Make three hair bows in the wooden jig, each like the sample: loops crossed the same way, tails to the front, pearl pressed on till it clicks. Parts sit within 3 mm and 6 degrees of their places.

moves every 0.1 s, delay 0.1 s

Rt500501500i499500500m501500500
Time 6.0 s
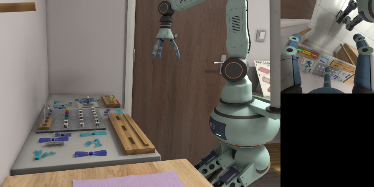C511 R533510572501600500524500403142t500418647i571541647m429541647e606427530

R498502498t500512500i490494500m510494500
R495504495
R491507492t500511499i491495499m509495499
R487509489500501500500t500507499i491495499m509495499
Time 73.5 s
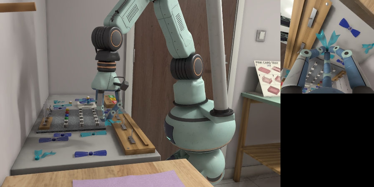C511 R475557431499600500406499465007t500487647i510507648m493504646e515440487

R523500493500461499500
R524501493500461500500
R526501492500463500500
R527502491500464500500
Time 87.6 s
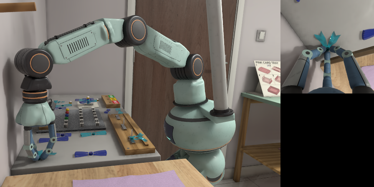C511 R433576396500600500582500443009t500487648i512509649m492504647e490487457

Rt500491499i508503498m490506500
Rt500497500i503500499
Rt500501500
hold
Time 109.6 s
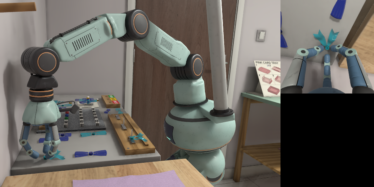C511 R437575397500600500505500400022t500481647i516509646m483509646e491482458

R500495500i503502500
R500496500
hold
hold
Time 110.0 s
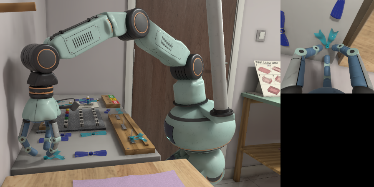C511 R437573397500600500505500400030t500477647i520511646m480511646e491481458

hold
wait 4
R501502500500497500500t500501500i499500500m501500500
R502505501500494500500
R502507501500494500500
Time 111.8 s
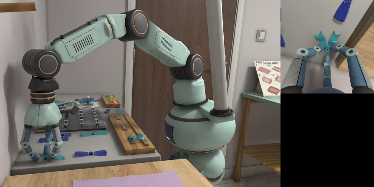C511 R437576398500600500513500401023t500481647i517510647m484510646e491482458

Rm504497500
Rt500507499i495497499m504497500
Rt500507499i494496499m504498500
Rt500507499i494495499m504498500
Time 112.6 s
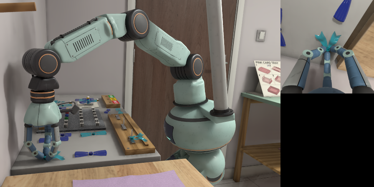C511 R437576398500600500513500401009t500488649i513510649m492505647e491482458

Ri491492497m500500499
Rt500508496i492492495m505497497
Ri493493495
Ri493493495
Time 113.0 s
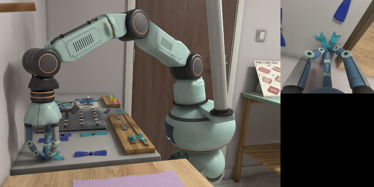C511 R437576398500600500513500401005t500490649i511509650m494504647e491482458

Rt500507497
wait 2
R500501500
R500500500t500505498i496495498m503498499
Rt500502499i499498499m501499499
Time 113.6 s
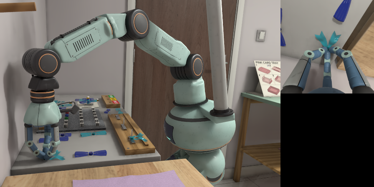C511 R437576398500600500513500401002t500492648i509508648m495503646e491482458

R500500500t500499500i501501500m499500500
Rt500496500i503502500m497502500
Rt500495500i505503500m495503500
Rt500488499i511504499m490506500
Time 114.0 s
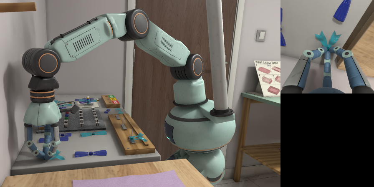C511 R437576398500600500513500401006t500489648i510509648m494504647e491482458

Rt500490499i507502499m491505500
Rt500495499i503499499
hold
hold
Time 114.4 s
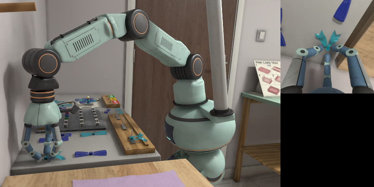C511 R437576398500600500513500401023t500480647i517511647m484509646e491482458

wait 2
R500497500500496500500t500499500i501501500m498501500
R500493500500491500500
R500493500500484500500
R500495500500479500500i501500500
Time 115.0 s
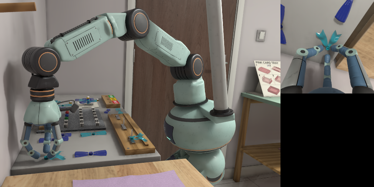C511 R437574398500600500519500402025t500480647i517510647m483510646e492481458

R500498500500486500500
R500499500500495500500
hold
hold
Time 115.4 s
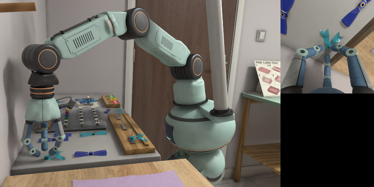C511 R437573398500600500538500408026t500479647i518510647m482511647e492480459

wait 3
R501503499500501500500t500504499i496498499m503498499
R502506499500502500500t500509496i490494495m510494495
R502507499t500505498i495497498m504497498
R501506499t500499501i501501501m499500501
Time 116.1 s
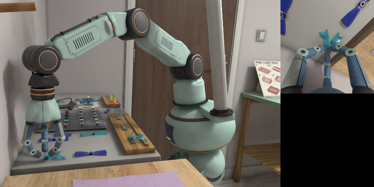C511 R438574397500600500537500407019t500483646i515509646m485509645e492481458

R500504500
R500503500i504502502
Ri504502502
Rt500499500i504502502
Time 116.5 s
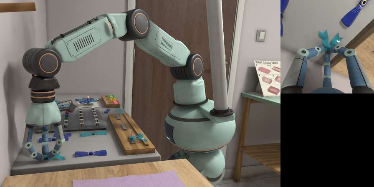C511 R438576397500600500537500407018t500482647i513508645m485509646e492481458

Ri505503503
hold
Ri506503503
Ri506504503
hold
Ri507504503
hold
Ri508505504
hold
R500501500
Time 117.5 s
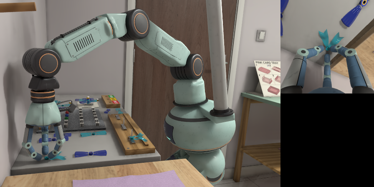C511 R438576397500600500537500407020t500481647i516509646m485509646e492482458

R500500500500501500500t500495500i510506502m496503500
R500498500500505501500i510506502
R501496500500510501500
R501495500500514500500t500499500
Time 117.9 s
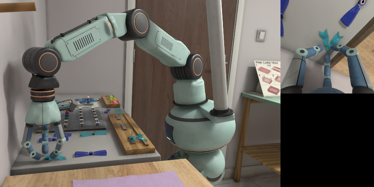C511 R438575397500600500534500406030t500478647i522513648m482511646e492481458

R500495500500515500500i497499499
R499497500500509500500i494497498
R500499500i494496498
hold
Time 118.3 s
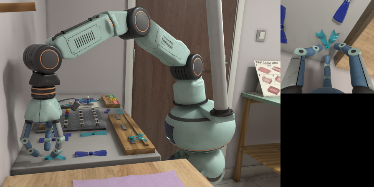C511 R438573397500600500516500401033t500477647i524514648m481512646e492480458

hold
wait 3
R500504500500499500500
R500508500500498500500
R500509500500498500500
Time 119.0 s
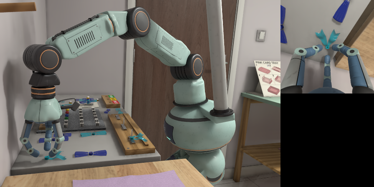C511 R438574397500600500517500401030t500477647i520512647m481512646e492480458

R500507499
R501505500
R501502500
hold
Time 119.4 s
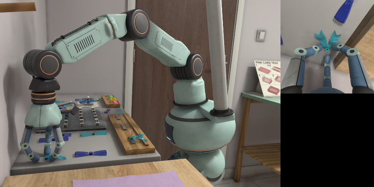C511 R438577397500600500518500402030t500477647i520511647m481512646e492481458

Rt500505500i495497500m503498500
hold
Rt500505500m503498500
Rt500505500i495497500m504498501
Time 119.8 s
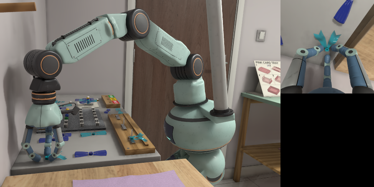C511 R438577397500600500518500402023t500481647i517510647m483510646e492481458

R499501500t500506500i495497500
Rt500506499i494497499m504497500
Rt500507499i493496499m505497499
Rm505497499
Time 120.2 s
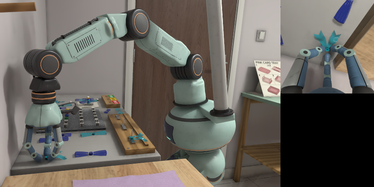C511 R438576397500600500518500402016t500485647i515509648m487508647e492481458

Rt500503499i496497498m502499499
Rt500503499i496496498m501499500
Ri496496498m501499500
Rt500504499
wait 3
R500501500
hold
hold
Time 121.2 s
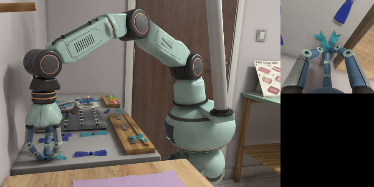C511 R438576397500600500518500402011t500487648i513509648m491505646e492481458

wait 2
R500499500
R500498500
R500498499
R500498499t500503499i497497499
R500498500i497498499m501500500
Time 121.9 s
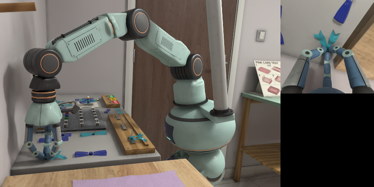C511 R438576397500600500518500402007t500489647i511506647m491505646e492481458

hold
hold
Rm501499500
hold
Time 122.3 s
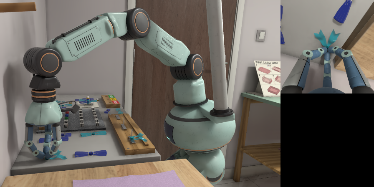C511 R438575397500600500518500402004t500491646i508505646m491505646e492481458

hold
Ri499499500
hold
hold
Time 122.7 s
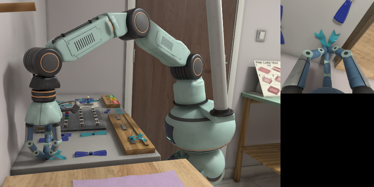C511 R438575397500600500518500402003t500491646i508505646m492505646e492481458

R500499500t500499500i501500500m499501500
R500498500t500493500i506503500m494503500
R500497500t500487500i511506500m489506500
R500497500t500487500i512507500m488507500
